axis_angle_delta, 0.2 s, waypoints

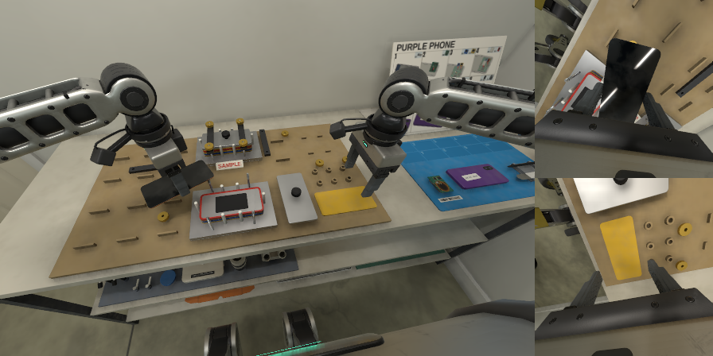R 386 -279 108, 0 0 -100, 100 0 0, 80. L 441 142 121, 0 0 -100, 89 46 0, 71. Base. Head -10 50. Camera 116 -13 475, 63 -11 -77, -17 -99 0

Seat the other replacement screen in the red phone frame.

right position: 0.0 0.0 0.0
left position: -1.8 -5.7 0.2; rotation: -0.02 0.02 -1.00 14.5; gripper: 6.2
base: 0.0 0.0 0.0
